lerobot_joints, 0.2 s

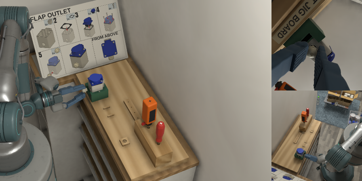R joints -58 73 126 -112 97 -102, 445 228 84, 99 -16 -1, 9 50 86, 17. Torso joints 331. Base. Camera -154 -936 1503, 41 54 -74, 82 -57 4
{"j1.pos": -57.6, "j2.pos": 73.4, "j3.pos": 125.7, "j4.pos": -112.2, "j5.pos": 96.9, "j6.pos": -102.4, "grip.pos": 19, "t1.pos": 331.1, "forward.pos": 0.0, "left.pos": 0.0, "turn_left.pos": 0.0}

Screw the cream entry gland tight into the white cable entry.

{"j1.pos": -57.5, "j2.pos": 73.3, "j3.pos": 125.9, "j4.pos": -112.3, "j5.pos": 96.9, "j6.pos": -102.3, "grip.pos": 16, "t1.pos": 331.1, "forward.pos": 0.0, "left.pos": 0.0, "turn_left.pos": 0.0}
